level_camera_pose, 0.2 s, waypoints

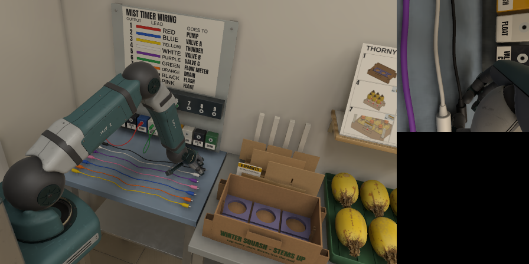R 89 778 968, 64 77 4, -7 0 100, 9, tips 17 30 106, 18 64 107, 7 44 74. Camera 779, 4 52 85, 100 -9 0
R522695492564577504493500600009t500500500i500500500m500500500

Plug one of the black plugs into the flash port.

Rt501500501i500501501
